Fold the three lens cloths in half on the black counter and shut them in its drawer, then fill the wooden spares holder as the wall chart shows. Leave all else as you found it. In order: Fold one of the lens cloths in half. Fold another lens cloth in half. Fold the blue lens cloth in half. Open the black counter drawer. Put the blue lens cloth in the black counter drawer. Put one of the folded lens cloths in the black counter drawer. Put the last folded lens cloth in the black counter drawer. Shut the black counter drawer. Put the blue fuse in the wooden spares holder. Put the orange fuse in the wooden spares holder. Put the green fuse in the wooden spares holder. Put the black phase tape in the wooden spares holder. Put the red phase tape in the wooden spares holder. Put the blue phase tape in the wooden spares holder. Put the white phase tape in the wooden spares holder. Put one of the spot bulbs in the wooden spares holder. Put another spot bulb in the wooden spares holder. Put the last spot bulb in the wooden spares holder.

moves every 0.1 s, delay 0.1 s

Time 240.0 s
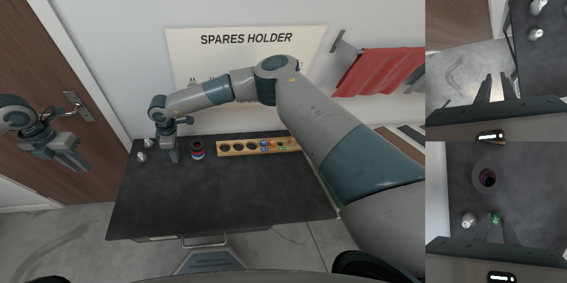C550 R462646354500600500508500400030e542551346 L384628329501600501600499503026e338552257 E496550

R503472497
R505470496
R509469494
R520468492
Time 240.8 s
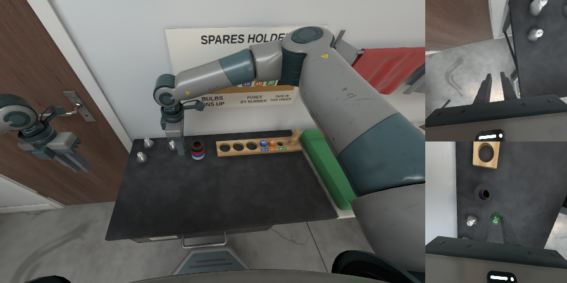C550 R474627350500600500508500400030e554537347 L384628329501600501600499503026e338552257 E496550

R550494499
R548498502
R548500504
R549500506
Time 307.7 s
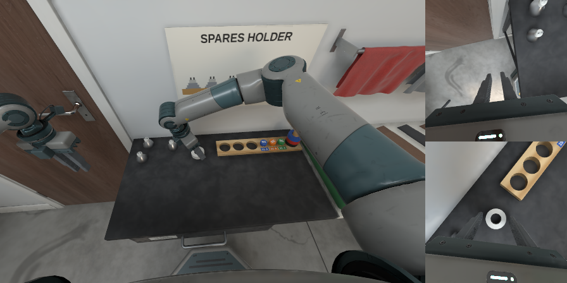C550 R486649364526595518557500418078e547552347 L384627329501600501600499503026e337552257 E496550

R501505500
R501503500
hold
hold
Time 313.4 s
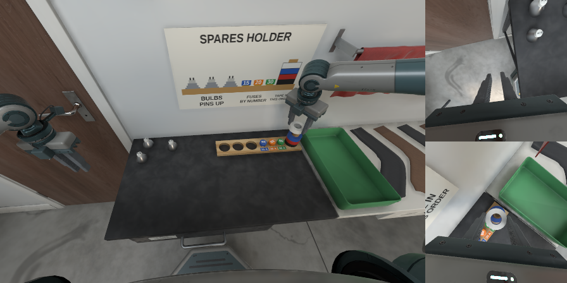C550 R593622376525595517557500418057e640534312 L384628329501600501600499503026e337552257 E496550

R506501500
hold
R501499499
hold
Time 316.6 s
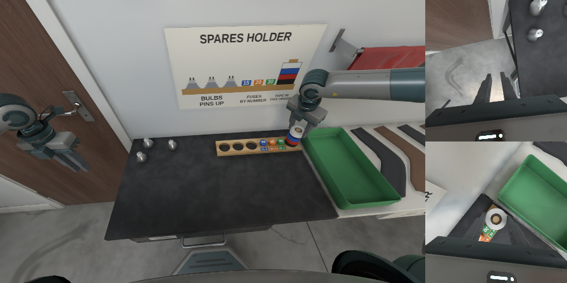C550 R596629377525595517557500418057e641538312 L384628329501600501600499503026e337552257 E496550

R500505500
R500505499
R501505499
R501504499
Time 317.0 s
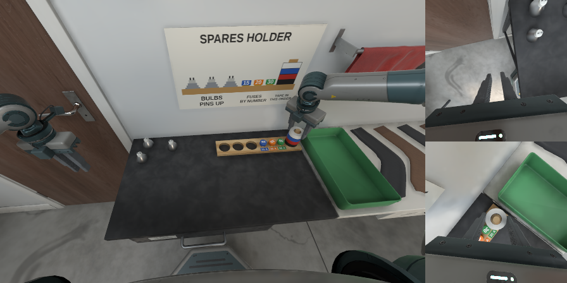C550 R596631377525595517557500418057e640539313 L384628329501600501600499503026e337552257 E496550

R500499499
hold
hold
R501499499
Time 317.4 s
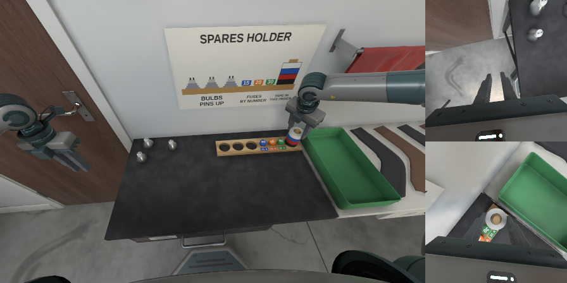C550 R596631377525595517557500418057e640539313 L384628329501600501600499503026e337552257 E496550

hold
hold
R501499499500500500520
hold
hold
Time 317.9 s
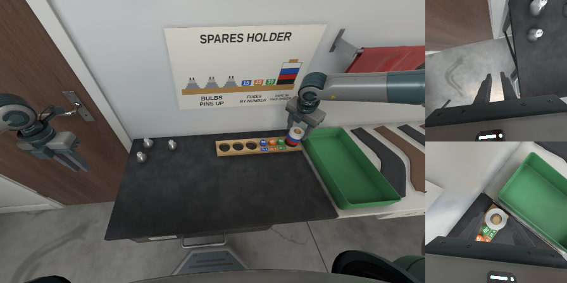C550 R596631377525595517557500418078e641539312 L384628329501600501600499503026e337552257 E496550

hold
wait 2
R500495499 L502499500500500500520
R500490499 L504499501
R500481498 L509499504
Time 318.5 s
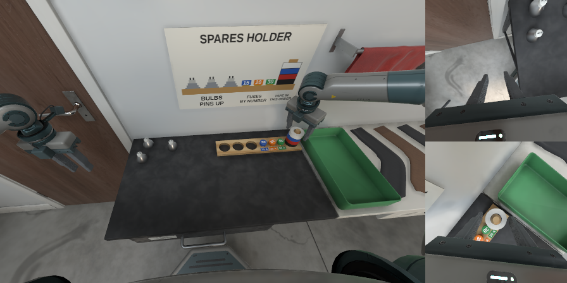C550 R596631377525595517557500418077e641539312 L384628329501600501600499503046e337552257 E496550

R500475498 L513499507
R501475496 L520499511501500500500
R501480494500498501500 L525499515503499500500
R502486488499497501500 L532499519505499500500
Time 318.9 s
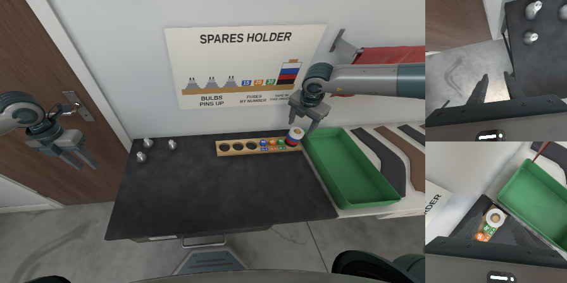C550 R596623376525595518557500418077e642536311 L389628332501600502600499503046e338552261 E496550

R504491483498495502500 L536500521506499501500
R505493477498495502500 L540500522506499501500
R506495472498494503500 L543500523507499501500
R507496467498494503500 L544500524507499500500e518504540
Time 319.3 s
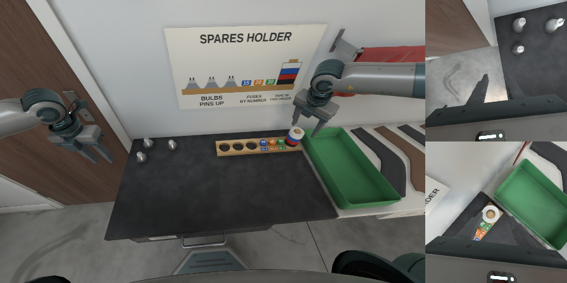C550 R597620370522596517561500421077e645535306 L401628339500600508600500504046e341554271 E496550

R509497464498495503500 L545501525507498500500e520504541
R509497462498495502500 L546501526507498500500e523505543
R509498462497495502500 L546502526507498500500e524506542
R508498462497494502500 L546503526507499501500
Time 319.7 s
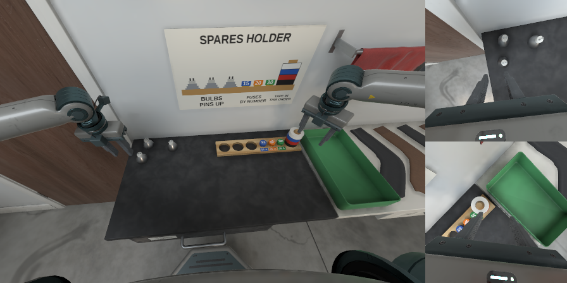C550 R600620359518597517567501425077e652537296 L416629348499599516600500506046e348556285 E496550

R507498463497494503500 L545502527507499501500
R506499464497494503500 L544502526507499500500
R505499467498495502500 L542503526506499500500
R504499470498495502500 L540506526
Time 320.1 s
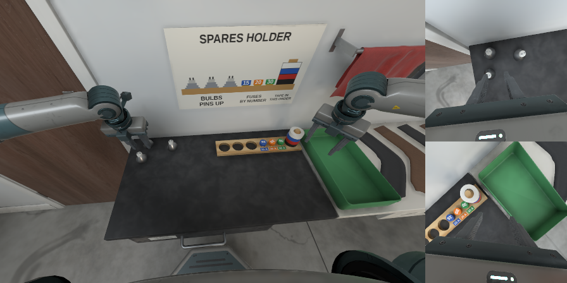C550 R602619346514598515572500430077e658539285 L431630358498597523600500508046e357558299 E496550

R503499473498494502500 L539509526e534508535
R503499474497494502500 L537512526e535508533
R502499476497494502500 L535514525e533509529
R502499479 L530513522e529508524
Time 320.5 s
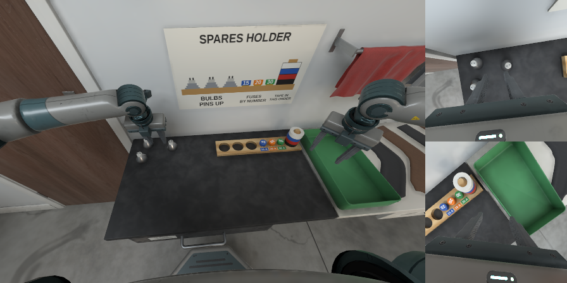C550 R603619337511599513576501435077e662542276 L444633367497597525600500508046e368561311 E496550

R501499482498496501500 L525512517
R500499487 L517508512
R499499491 L511506507
L505502504
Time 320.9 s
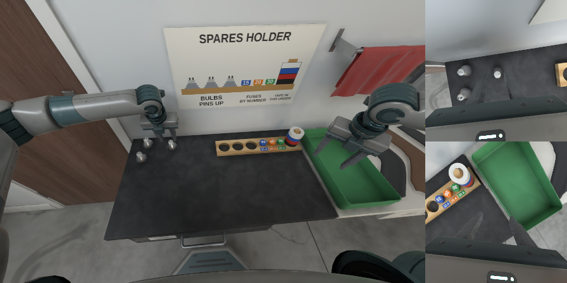C550 R604619332509599512579500439077e664544271 L453637373498597525600500508046e377563319 E496550

hold
L500499500
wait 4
L497499499
R499499499500499500500
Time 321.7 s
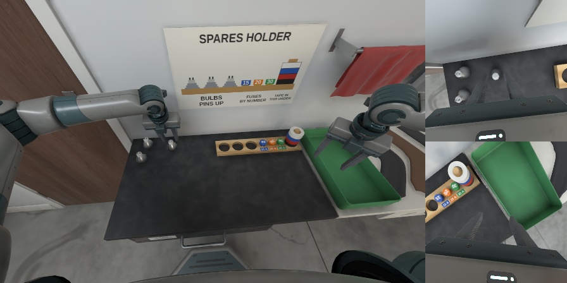C550 R604619331509599512579500439077e664544270 L454637374498597525600500508046e379564320 E496550

hold
hold
hold
L499501499
L499503499
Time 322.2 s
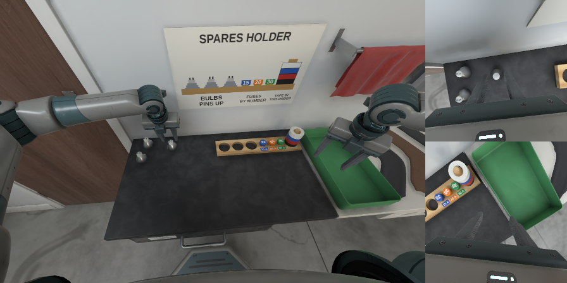C550 R604619331509599512580500439077e664544270 L453637374498597526600500508046e379564319 E496550

L499506499
L499508499
L500509499
L500510499
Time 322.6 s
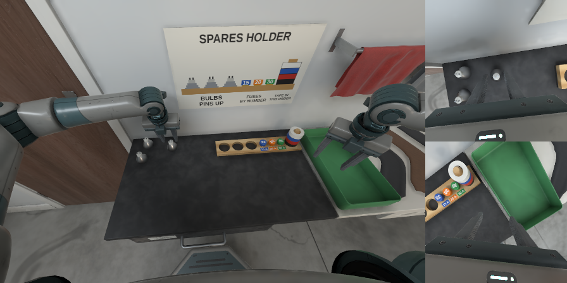C550 R604619331509599512580500439077e664544270 L453639374498597525600500508046e379565319 E496550

L500510500
L499510500
L499508500501500500500
L499505499
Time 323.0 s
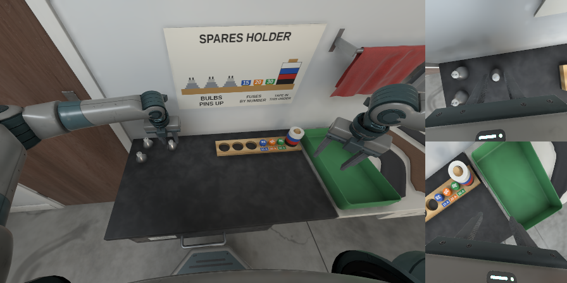C550 R604619331509599512580500439077e664544270 L453643374498597525600500508046e379567319 E496550

L499503499
hold
L499500499
hold
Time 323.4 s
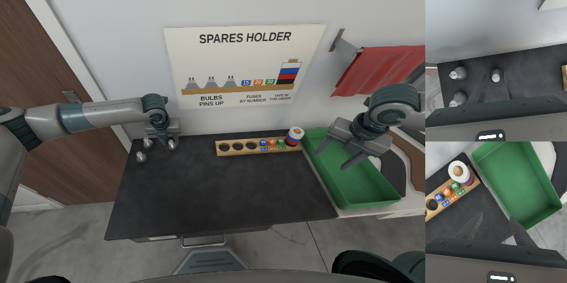C550 R604619331509599512580500439077e664544270 L453645374498597526600500508046e379568319 E496550

hold
L499499499500500499497
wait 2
L500499499500500500497
hold
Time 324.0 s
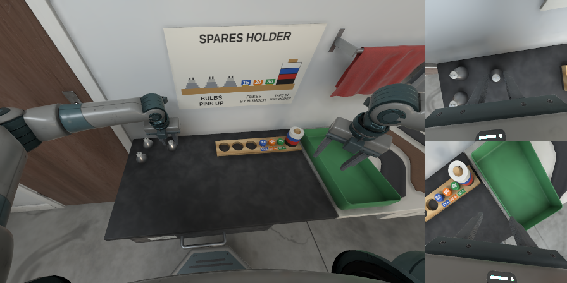C550 R604619331509599512580500439077e664544270 L453645374498597526600500508043e379568319 E496550

L500499499500500500497
hold
L499499499500500500497
hold
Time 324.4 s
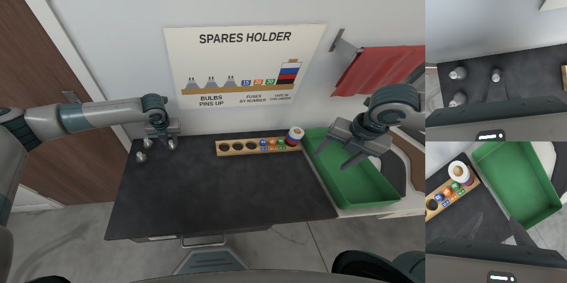C550 R604619331509599512580500439077e664544270 L453645374498597526600500508037e379568319 E496550

L499499499500500500497
hold
L499499499500500500497
hold
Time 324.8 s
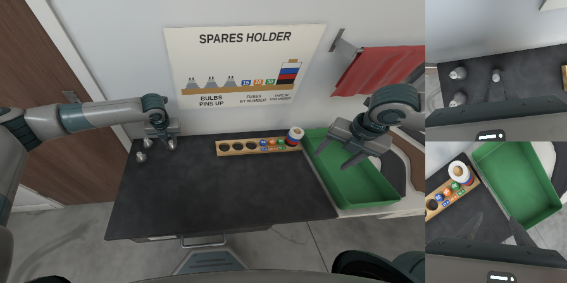C550 R604619331509599512580500439077e664544270 L453645374498597526600500508031e379568319 E496550

L499499499500500500497
hold
L500501499500500500497
hold
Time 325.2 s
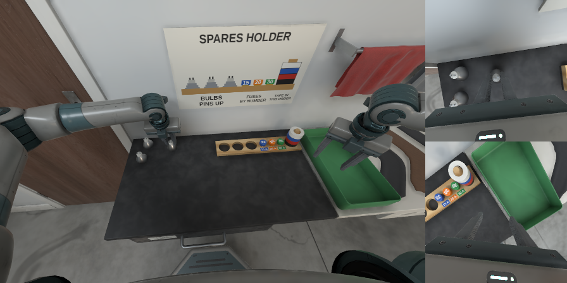C550 R604619331509599512580500439077e664544270 L453644374498597526600500508025e379568319 E496550

L500502499500500500497
hold
L499502499500500500497
L499502499500500500497
L499502499500500499497
hold
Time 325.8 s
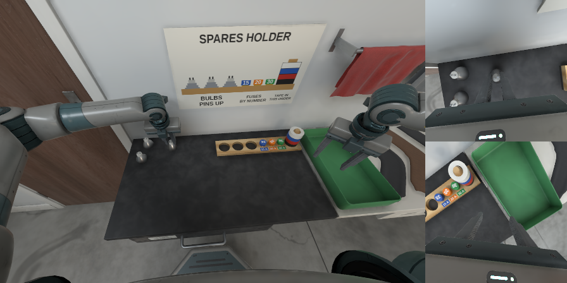C550 R604619331509599512580500439077e664544270 L453644374497597526600500508022e379568319 E496550

hold
L499502499500500500497
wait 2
L500501499
L499499499
L499497499
L499495499500501500497
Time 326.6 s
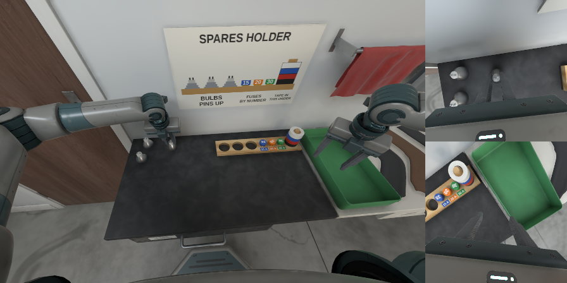C550 R604619331509599512580500439077e664544270 L453644374498597526600500508022e379568319 E496550

L499493499500501500497
L500492499500500500497
L500493499500500500497
L500494499
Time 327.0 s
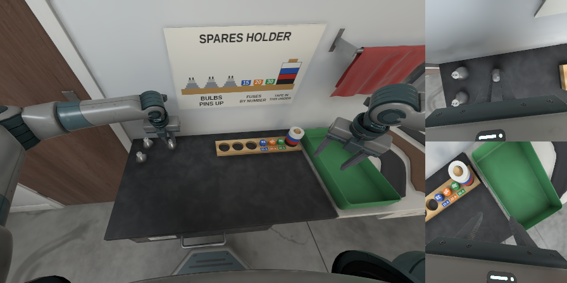C550 R604619331509599512580500439077e664544270 L453642374498597526600500508021e379567319 E496550

L499496499500500500497
L499498499
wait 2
L500496499
L501492499
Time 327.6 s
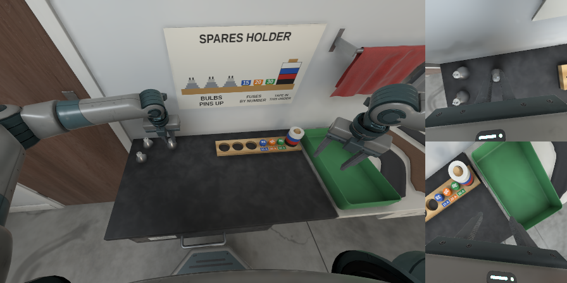C550 R604619331509599512580500439077e664544270 L453641374498597526600500508021e379566319 E496550

L503484499
L505479498
L510477498
L515480499e512489510
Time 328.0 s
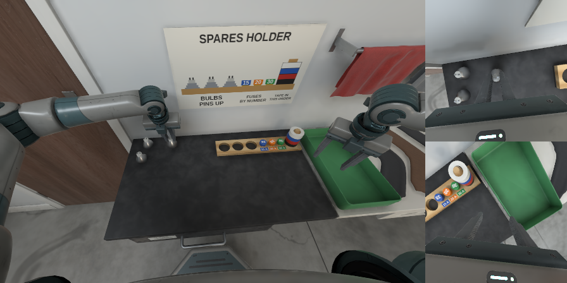C550 R604619331509599512580500439077e664544270 L454637374498597526600500508021e379564320 E496550

L523485499e517491513
L530490498e523493516
R499499499 L538493498
L544493498
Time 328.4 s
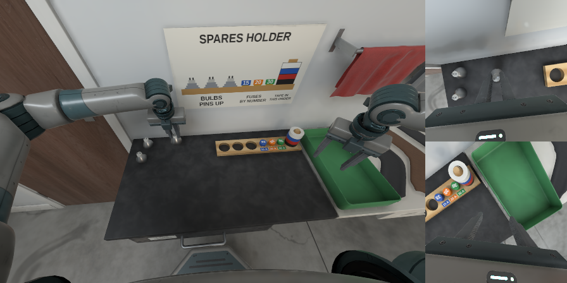C550 R604619331509599512580500439077e664544270 L461632374498597526600500508021e384561324 E496550

L549495498
L552495497
L555496497
L556497497
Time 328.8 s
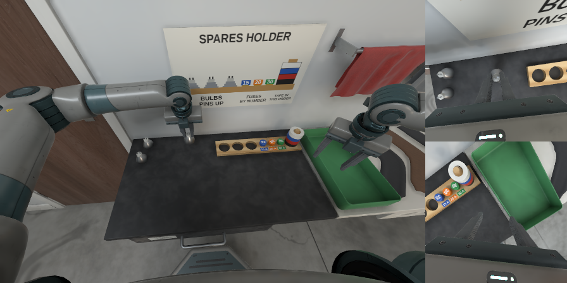C550 R604619331509599511580500439077e664544270 L477630373498597525600500508021e398561331 E496550

L555498497501500500500e552499517
L554498497
L552498498
L550498498
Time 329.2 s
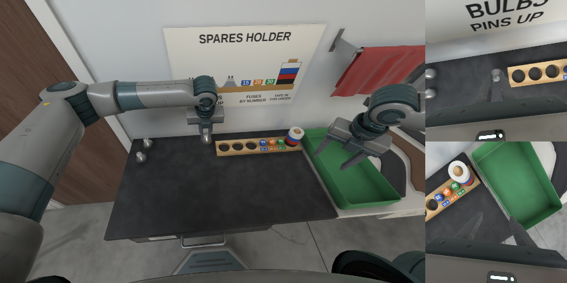C550 R604619331509599511580500439077e664544270 L496630373497597526600501508021e415561337 E496550

L549499498
L548499498
L548500498
L548500498e547501501
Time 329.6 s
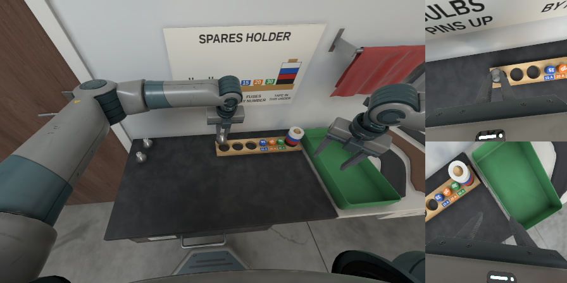C550 R604619331509599512580500439077e663544270 L514630372497597526600501508021e432562339 E496550

L548501498e550499500
Re499498502 L547501498
L545501498
L542501498501500499497
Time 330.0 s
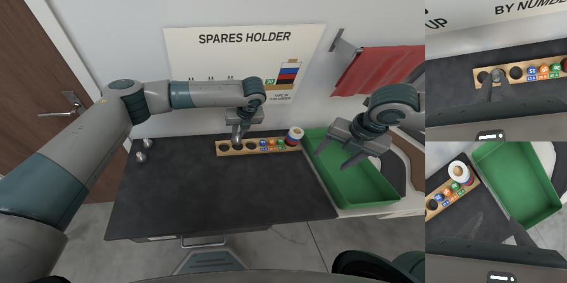C550 R603619331509599511580500439077e663544270 L530630372497597526600501508021e448562339 E496550

L535502498
L528501498
L520500499
L513499499
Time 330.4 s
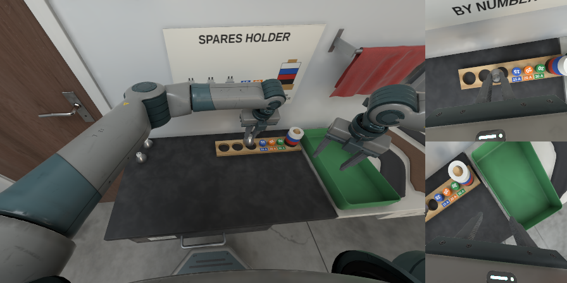C550 R603620331509599512580500439077e663544270 L543632372498597526600500508021e461563337 E496550

hold
hold
hold
hold
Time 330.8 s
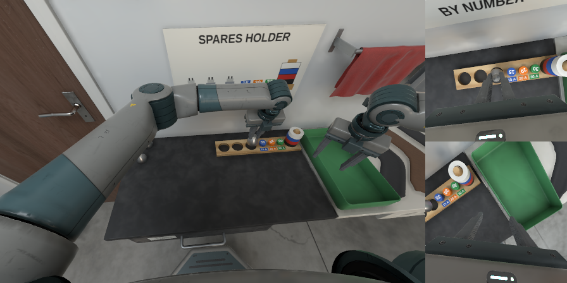C550 R603620331509599512580500439077e663544270 L546632372498596526600500508021e464563337 E496550

L499503499
L499506500500501500500
L499510501
L500511502
L500512501499500500500
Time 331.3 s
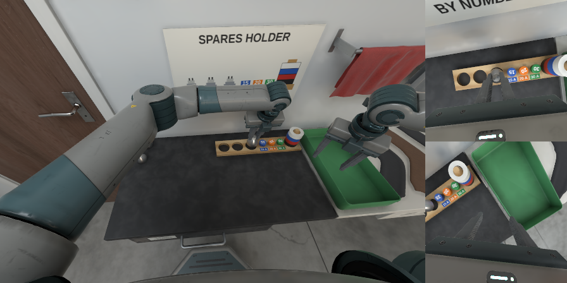C550 R603620331509599512580500439077e663544270 L546634372498596526600500507021e464564337 E496550

L499510501
L499506500
hold
hold
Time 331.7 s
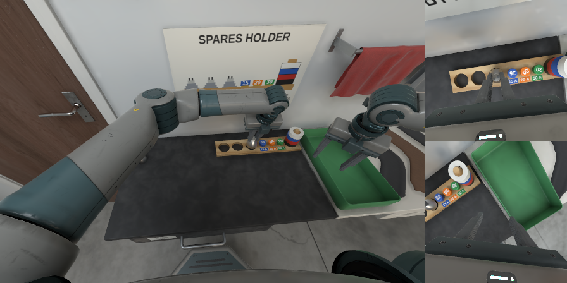C550 R603620331509599512580500439077e663544270 L547638373498597525600500507021e465567336 E496550

hold
L499499499
L499501499
L499502499
L499503499
L499504499
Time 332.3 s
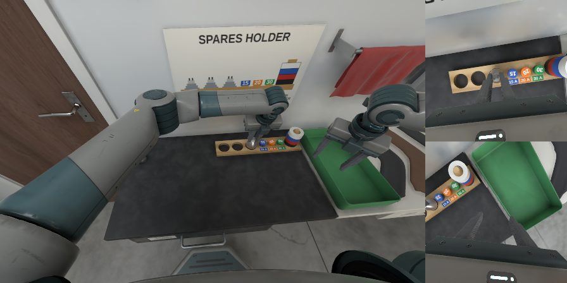C550 R603620331509599512580500439077e663544270 L547638373498597525600500507021e465567336 E496550

L499504499
L499504499
L499504499
L499504499
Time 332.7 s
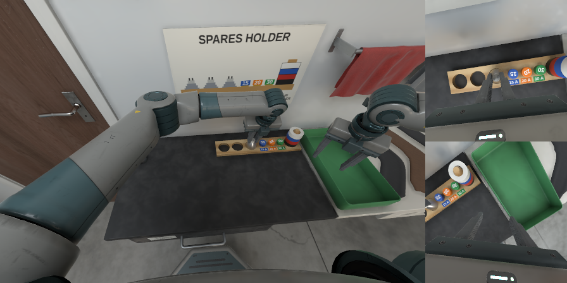C550 R603620331509599512580500439077e663544270 L547640373498597525600500507021e465568336 E496550

L499504499
L499503499501500500500
L499503499
L499503499
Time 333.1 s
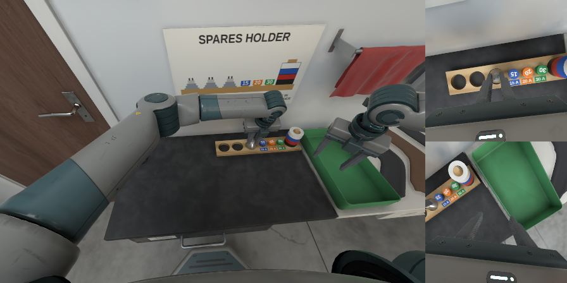C550 R603620331509599512580500439077e663544270 L547642373498597525600500507021e465570335 E496550

L499499499
hold
hold
hold
hold
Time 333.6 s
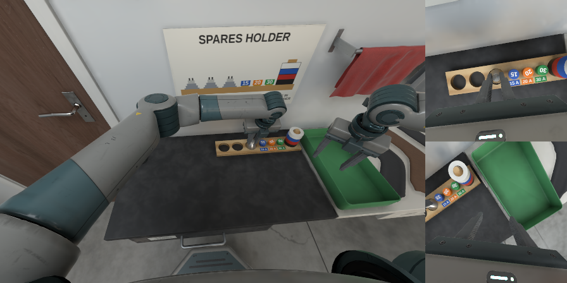C550 R603620331509599511580500439077e663544270 L547642373498597526600500507021e465570335 E496550

hold
L499498499500500500521
hold
hold
L499499499
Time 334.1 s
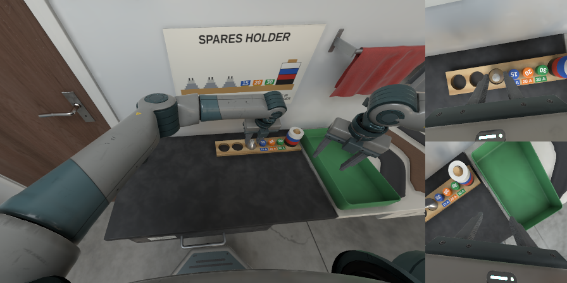C550 R603620331509599512580500439077e663544270 L547642373498597526600500507042e465570335 E496550

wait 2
L499497499
L499493499
L499486498
L499481498
L498478498500499499500
